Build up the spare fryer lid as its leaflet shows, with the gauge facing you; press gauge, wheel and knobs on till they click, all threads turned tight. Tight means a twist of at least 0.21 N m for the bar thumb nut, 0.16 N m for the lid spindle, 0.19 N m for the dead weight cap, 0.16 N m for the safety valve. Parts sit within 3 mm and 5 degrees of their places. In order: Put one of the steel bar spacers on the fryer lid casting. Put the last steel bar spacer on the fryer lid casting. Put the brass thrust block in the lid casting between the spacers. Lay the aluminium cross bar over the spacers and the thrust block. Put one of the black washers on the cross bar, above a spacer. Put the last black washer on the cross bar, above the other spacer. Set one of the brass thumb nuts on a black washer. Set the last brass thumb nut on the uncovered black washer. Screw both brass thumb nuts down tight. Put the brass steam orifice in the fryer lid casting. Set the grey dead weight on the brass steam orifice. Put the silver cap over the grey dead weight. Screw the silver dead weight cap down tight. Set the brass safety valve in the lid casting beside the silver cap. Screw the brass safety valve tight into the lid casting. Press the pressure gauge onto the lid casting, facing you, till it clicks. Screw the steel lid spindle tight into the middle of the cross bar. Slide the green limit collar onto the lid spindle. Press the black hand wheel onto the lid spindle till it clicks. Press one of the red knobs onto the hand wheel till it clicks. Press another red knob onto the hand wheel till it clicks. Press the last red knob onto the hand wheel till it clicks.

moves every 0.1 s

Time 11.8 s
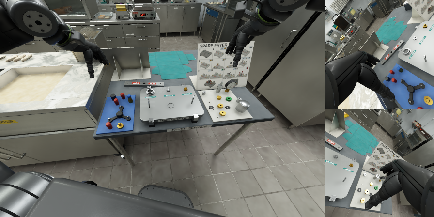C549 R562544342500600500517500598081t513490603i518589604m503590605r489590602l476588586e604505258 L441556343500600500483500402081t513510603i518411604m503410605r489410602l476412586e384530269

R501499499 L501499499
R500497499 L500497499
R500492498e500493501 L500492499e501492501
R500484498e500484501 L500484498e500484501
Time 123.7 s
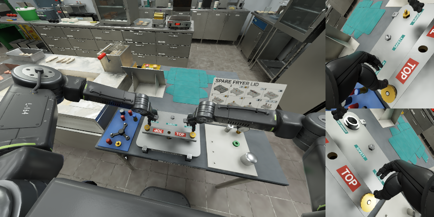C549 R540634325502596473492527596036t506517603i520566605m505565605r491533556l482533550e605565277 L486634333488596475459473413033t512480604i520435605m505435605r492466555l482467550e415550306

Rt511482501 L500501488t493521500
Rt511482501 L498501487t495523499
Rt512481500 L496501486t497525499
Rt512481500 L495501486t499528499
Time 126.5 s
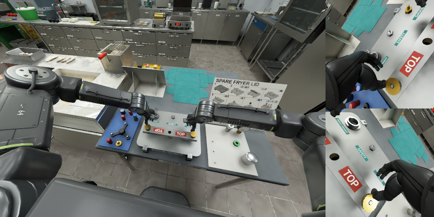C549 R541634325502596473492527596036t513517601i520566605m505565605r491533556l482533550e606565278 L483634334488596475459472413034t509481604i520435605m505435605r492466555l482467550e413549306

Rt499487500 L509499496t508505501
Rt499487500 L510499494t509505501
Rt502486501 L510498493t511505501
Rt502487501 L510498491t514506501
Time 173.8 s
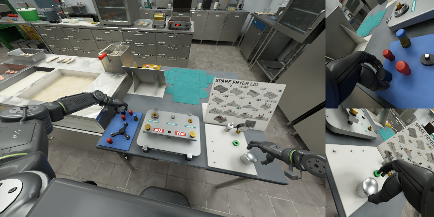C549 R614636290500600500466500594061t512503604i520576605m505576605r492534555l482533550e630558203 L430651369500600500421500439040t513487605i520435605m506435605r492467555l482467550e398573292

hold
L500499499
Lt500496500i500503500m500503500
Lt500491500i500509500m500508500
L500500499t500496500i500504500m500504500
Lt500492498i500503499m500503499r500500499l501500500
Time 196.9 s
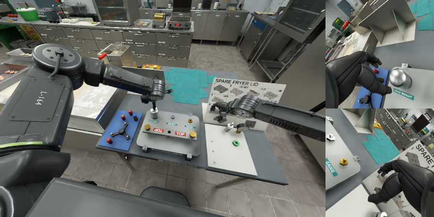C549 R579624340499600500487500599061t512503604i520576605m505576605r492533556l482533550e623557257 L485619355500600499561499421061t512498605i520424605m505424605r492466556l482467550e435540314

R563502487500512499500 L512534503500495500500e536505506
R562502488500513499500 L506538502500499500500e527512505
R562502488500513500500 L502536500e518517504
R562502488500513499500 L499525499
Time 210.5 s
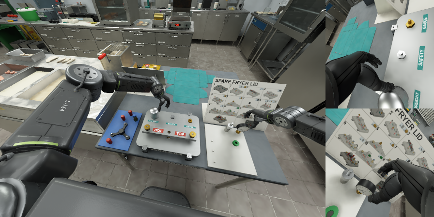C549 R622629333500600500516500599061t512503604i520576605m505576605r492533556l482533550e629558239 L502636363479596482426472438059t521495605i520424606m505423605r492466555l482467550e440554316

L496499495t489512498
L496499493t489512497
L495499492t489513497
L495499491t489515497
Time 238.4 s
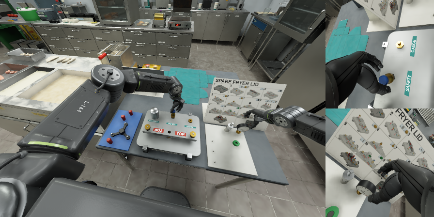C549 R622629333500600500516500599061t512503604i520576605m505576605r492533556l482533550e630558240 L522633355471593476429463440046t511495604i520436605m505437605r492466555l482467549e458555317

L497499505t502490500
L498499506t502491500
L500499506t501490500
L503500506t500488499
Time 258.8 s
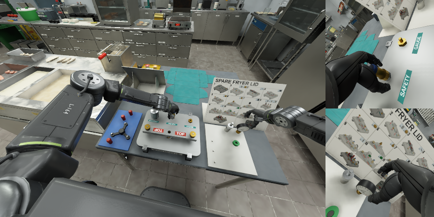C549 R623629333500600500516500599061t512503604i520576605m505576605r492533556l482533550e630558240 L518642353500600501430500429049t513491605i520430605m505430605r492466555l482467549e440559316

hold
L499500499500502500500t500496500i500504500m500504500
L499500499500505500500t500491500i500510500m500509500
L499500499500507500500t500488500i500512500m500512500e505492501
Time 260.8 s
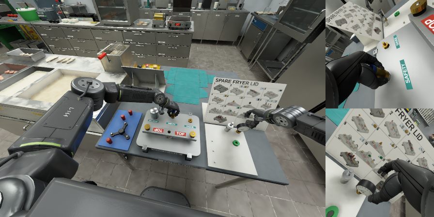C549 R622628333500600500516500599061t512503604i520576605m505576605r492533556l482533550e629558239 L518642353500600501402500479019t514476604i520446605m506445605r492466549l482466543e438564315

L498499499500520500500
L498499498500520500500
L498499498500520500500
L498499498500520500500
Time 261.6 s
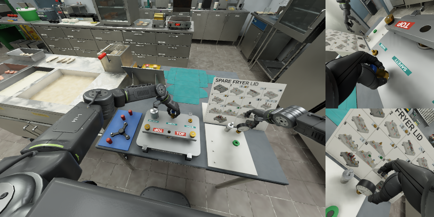C549 R622628333500600500516500599061t512503604i520576605m505576605r492533556l482533550e629558239 L518642353501600500404501528018t512476604i521446605m507444605r492465547l482465543e444575314

L499499498501519501500
L499499498501513500500
Lt505468484m498519491r500499500
hold
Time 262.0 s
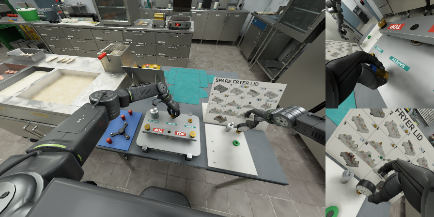C549 R622628333500600500516500599061t512503604i520576605m505576605r492533556l482533550e629558239 L518642353501600501409501541018t511476604i521446605m508444605r492464547l482465543e449576313

L499499499500500501500
hold
Lt506467484m496519491
hold
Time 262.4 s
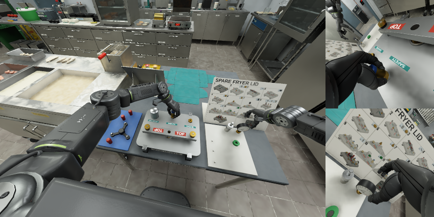C549 R622628333500600500516500599061t512503604i520576605m505576605r492533556l482533550e629558239 L518642353500600500409500541018t511476604i521447605m507444605r492464547l482465543e449576314

Lt505474489i497511496m497515493
L498498499500498500500t501491498i499504499m500505498e501497501
L498498499500495500500t499501500i500499500m501500500e497496501
L498498499500493500500t499501500m501499500
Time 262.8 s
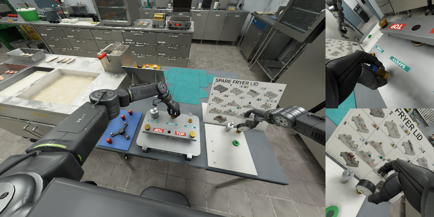C549 R622629333500600500516500599061t512503604i520576605m505576605r492533556l482533550e629558239 L518642353500600500408500539021t512478604i521445605m507443605r492464547l482465543e449575314

L498499499501490500500t500501500i500499500m501498500
L498499499501475500500t500502500i500498500m501498500
L499499499501460500500t501505500i500495500m501496500r500501501l500501501e470483501
L499499499500452499500t501504500i499495500m499497500l500500502
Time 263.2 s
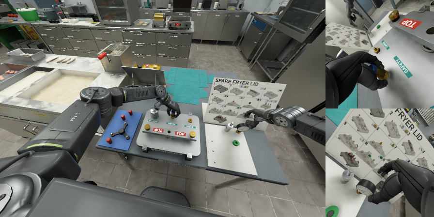C549 R622628333500600500516500599061t512503604i520576605m505576605r492533556l482533550e629558240 L518642353498600501400498506029t512482604i521441605m509439605r492464547l482465543e442573314

L499499499500453499500t501502500m498498500r500502505l500501503
L499499498500457498500i499499500m497500500r500501503l501503504
L499498497500461499500m498501500r500501506l501502504e506466505
L500498496499463498500l500500503e499492501
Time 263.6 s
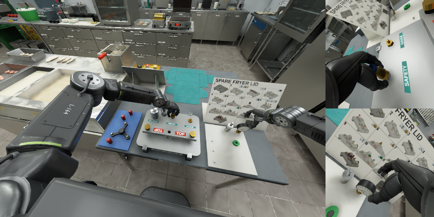C549 R623629333500600500516500599061t512503604i520576605m505576605r492533556l482533550e629558240 L518642353499600500410499457031t512483604i520439605m506439606r492466553l482467548e439560316

L500499497500463499500r500500504l500500502e495515498
L499499500501457499500
L498498502501449499500l500500501
L499498501501443499500e516525498
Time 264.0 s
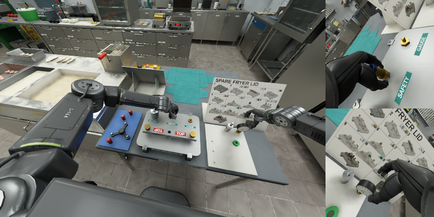C549 R623628333500600500516500599061t512503604i520576605m505576605r492533556l482533550e630558240 L518642353499600499444499417031t512483604i520439605m505439606r492466555l482467549e438566315

L500499500501440499500e528518500
L500499500502440500500e541509502
L499500499501440500500e550498503
L499500499501441501500e560484502
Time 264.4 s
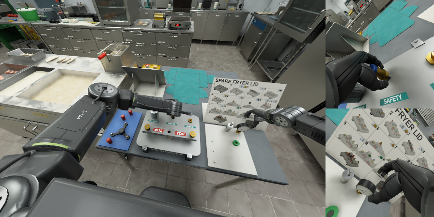C549 R622628333500600500516500599061t512503604i520576605m505576605r492533556l482533550e629558240 L518642353501600500513500401031t512483604i520439605m505439606r492466555l482467550e449570315

L499499499500443501500e564475499
L499498499500458501500e551478497
L499497499
L498498499500492501500
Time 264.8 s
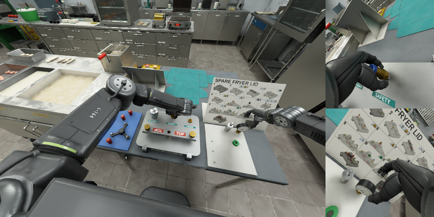C549 R622629333500600500516500599061t512503604i520576605m505576605r492533556l482533550e629558240 L518642353501600500554500416031t512483604i520439605m505439606r492466555l482467550e465563315

hold
hold
L499499499500502500500t500498500i500502500m500503500
L500499499500505500500t500493500i500508500m500508500e500493500
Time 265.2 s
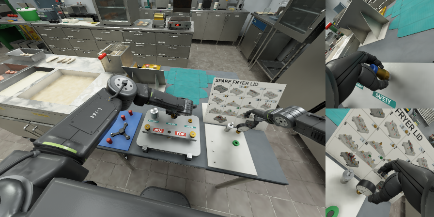C549 R622629333500600500516500599061t512503604i520576605m505576605r492533556l482533550e629558240 L518642353500600500554500416029t512482604i520440605m505440606r492466555l482467550e466563315

L499499499500507500500i500507500m500506500
L499499499500507500500t501490498i499505499m500505498r500500499
L498499499500507500500t503479493i498510497m499510495r500500497l501500498
L499499499500510500500t504467485i497516494m499515492
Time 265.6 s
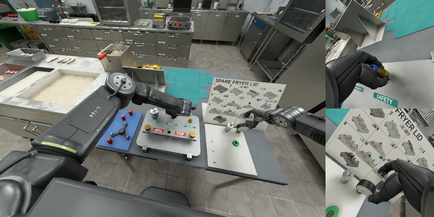C549 R622629333500600500516500599061t512503604i520576605m505576605r492533556l482533550e629558240 L518643353500600500548500412021t513477604i520444605m505445605r492466554l482467549e465561315

L499499499500524500500t504468485i498517494m499515493
L499499499500540500500t503467484i498519493m500516493r500500498l500500498e469498505
L499499500500553500500r500500498
L499499500500557500500r500500498l500500498
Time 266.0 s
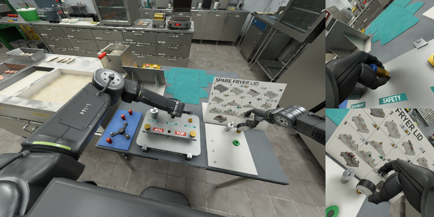C549 R622628333500600500516500599061t512503604i520576605m505576605r492533556l482533550e630557240 L518641353499600501501501400018t511476604i521444605m505445605r492466551l482467546e456558317

L499499500500558500500r500500498l500499498
L499499499500558500500e466493499
L499499498499557500500t506467484r499500498l500499498e471496498
L499499498499556500500e484494499
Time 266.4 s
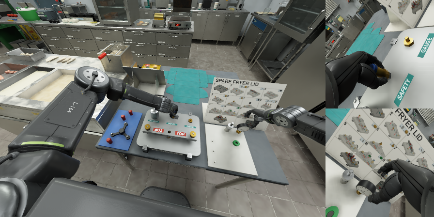C549 R623628333500600500516500599061t512503604i520576605m505576605r492533556l482533550e630558239 L518642353499600500437499422018t515475604i521443605m504446605r492466549l482466544e444556316

L500499497499548500500e499488501
L501499497500539499500t500469484i496521492r500499499l500499499e504493501
L502499497501532499500t496469485e496512499
L502499496501529499500e485534496
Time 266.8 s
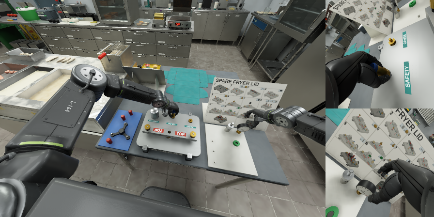C549 R623628332500600500516500599061t512503604i520576605m505576605r492533556l482533550e630558239 L518642354499600501409500459016t522474603i518442605m503449604r492465548l482465543e442555316

Re500500503 L499498497500494500500t491469485m501511495r500499499e503498500
L499499496
Lt488469485i499522492r500499499
hold
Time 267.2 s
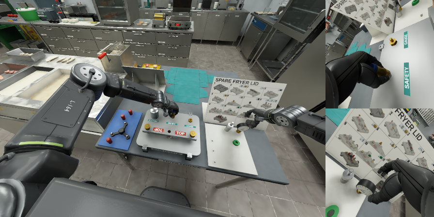C549 R623628333500600500516500599061t512503604i520576605m505576605r492533556l482533550e630557240 L517641354499600502412500452017t519474604i519442605m503448605r492464547l482465543e442554317

Lt490469484m502513493
L499499497499502500500
L501499496498507500500e499508500
L502498495498512499500t489468484
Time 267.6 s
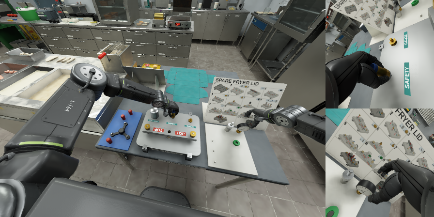C549 R623628333500600500516500599061t512503604i520576605m505576605r492533556l482533550e630557239 L518642354499600500411499454017t519475604i520443605m503448605r492464547l482465543e443554316

L502498495498510499500
hold
hold
hold
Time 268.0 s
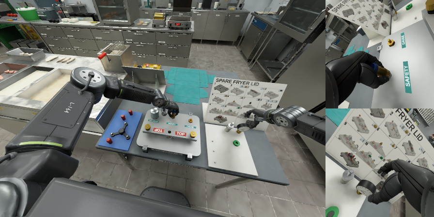C549 R623628332500600500516500599061t512503604i520576605m505576605r492533556l482533550e630557239 L518642353500600500409500460017t518475604i520443605m503448605r492464547l482465543e441557316

hold
Rt501504500i500497500m500496500 Lt493478491i499514496m501509496
Rt501510500i500491500m500490500 L501497495t498495498i500503499m501502499
Rt500512500i500489500m500488500 Lt500501500i500499500m500499500
R499501498t500511500i500489500m500489500 L501494495t500501500i499498500m500498500
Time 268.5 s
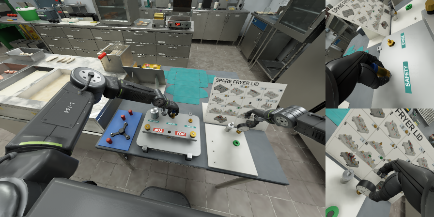C549 R623628332500600500516500599045t513511605i520568606m505567605r492533556l482533550e630557239 L518642353500600500408500460020t518477604i521442605m503447605r492464547l482465543e441557316

R499507497500499500500t500503500i499499500m500499500 L501481495t500501500i499498500m500498500
R498514495500498500500t501510498i499496499m500496499r500501498l500500499 L500466496t500501500i500497500m500498500
R498520496t500502500i500497500m500498500r500501500l500501500 L499456498t499507500i500494500m501494500r500500501l500500501
R498522498t500503500i500496500l500501500 L499457499t497507500m501493500r500503503l500502504e492477498
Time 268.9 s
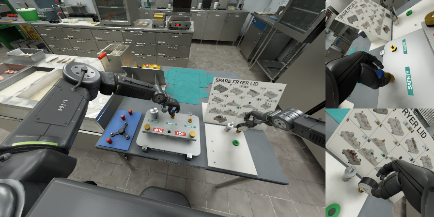C549 R622632332499600500515500599030t513520604i520562605m505561605r492534555l482533549e629558240 L518632353500600499408500460026t518480604i520438606m503443605r492464547l482465543e438552316

R498524499500499500500t500509498i500493499m500494499r500500499l500500499 L499470499t496505500i500498500m502494500r500502505l500501503
R499522499t500502500i500499500m500499500r500499500l500499500 L499485499t496502500i500501500r500501503l501502504
R499515499t500497500m500501500 Lr500500502l501501503
Rm500503501r500500501 Lr500500502
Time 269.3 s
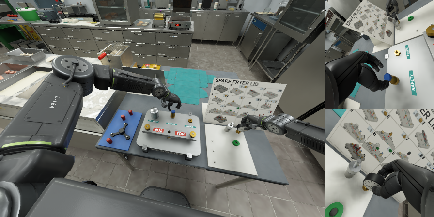C549 R622641332499600500514500599025t513522604i520559605m505559605r492534555l482533550e628561243 L518625353500600499408499461035t513485604i520437606m505437605r492466551l482467548e437547315

Rt500496501
Lr500500502l500500502
Lr500500502
Rt500503500i500497500m500497500 L497497499l500500501
R498500500500497499500t500506500i500495500m500495500 L490488498500499500500r500500501
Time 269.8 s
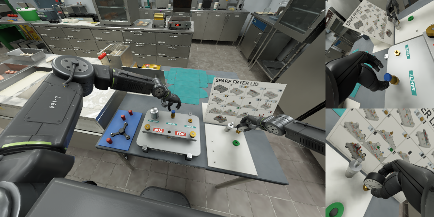C549 R622641332499600500514500599029t513518605i520560605m505560605r492534555l482532550e628561243 L518625353500600499408499461035t513485604i520437606m505437605r492466555l482467550e437547315

R498500501500495499500i500495500m500495500 L480479496500498500500r500500501
R497499501500495500500t500505500i500495500m500495500 L464477492500496500500
Rt500504500i500495500m500495500 L450483489500494500500
Rt500500499i500499500m500499500 L440488488500492500500e447494479
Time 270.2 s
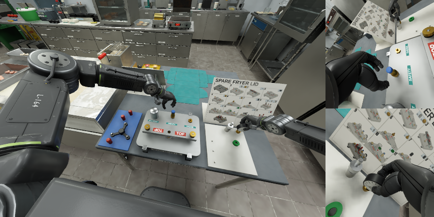C549 R622641332500600500509500600020t513523605i520555606m505555606r492534555l482532550e628561243 L508619351500600499410500457035t513485604i520437606m505437605r492466555l482467550e426542312

Rt501512496i499495498m500495497r500500499 L437490487499492500500
R499499499t502524491i498490496m500490495r500500497l501501498 L437491487499492500500e442506469
Rt503531486i498485494m499486493 L437491487499492500500e444509465
Rt503529488 L437491488499492501500
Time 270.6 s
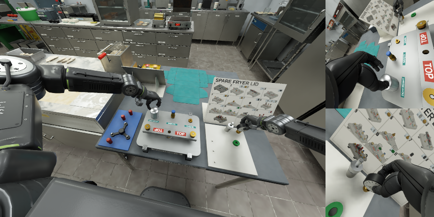C549 R622641332499600500509500600017t513525604i520554605m505554605r492534553l482533548e628561243 L487615347501600499415500448035t513485604i520437606m505437605r492466555l482467550e406543301

Rr500500498l500500498 L437490488499492501500
Rr500500498 L437491488500492501500
R499497499r500500498l500500498 L437491487500492500500
R499485499 L437491487499492500500
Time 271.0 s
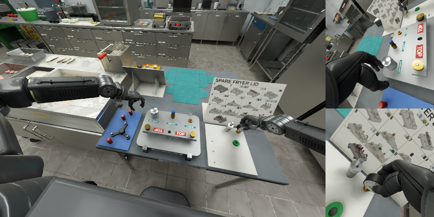C549 R622641332499600500509500600016t513525604i520554605m504554605r492534551l482533546e628561244 L465612343501600500420500440035t513485604i520437606m505437605r492466555l482467550e390546286

R500470499r500500498l500501498 L437491487499492501500
R500459499 L437490488499492501500
R499455499 L439492488500492501500
R495454500i498485494r500501498l500501498 L447498489500493501500
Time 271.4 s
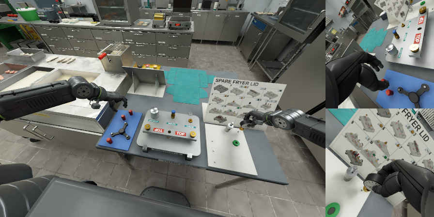C549 R622630332500600500509500600016t513525604i520554605m504554605r492534549l482534544e630558240 L444609339501600499426500432035t513485604i520437606m505437605r492466555l482467550e380552268

R488455501 L459504492500495501500
R473464504500501500500 L475506495499497501500
R457475507
R443488510500502500500t503529487r499501499e495495523 L496501499
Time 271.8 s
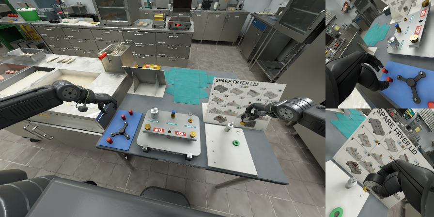C549 R614617334500600500509500600016t513525604i520553605m504554605r492535547l482535543e630555240 L433610338500600499430500429035t513485604i520437606m505437605r492466555l482467550e377555260

R437496511e492496530
R434501511500502500500
R433502510500502500500
R433503510
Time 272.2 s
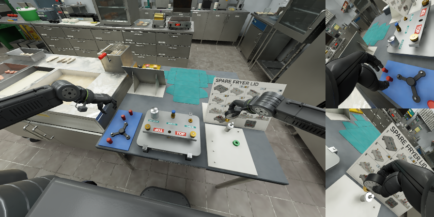C549 R592616338500600500512500599016t512525604i520553605m504554605r491536547l482535543e627554251 L433610337500600499430499429035t513485604i520437606m505437605r492466555l482467550e377555260

R434503511500502501500
R434503511e475503545
R434503511501502501500e470502547
R433503510501502500500 Le500500502
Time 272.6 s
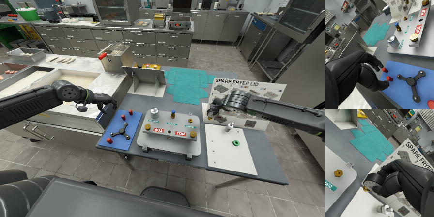C549 R569618342500600500514500599016t512525604i520553605m504554605r491536547l482535543e618556266 L433610337500600499430499429035t513485604i520437606m505437605r492466555l482467550e377555260

R436504510
R445509508500501500500
R459515506500501501500
R476512503
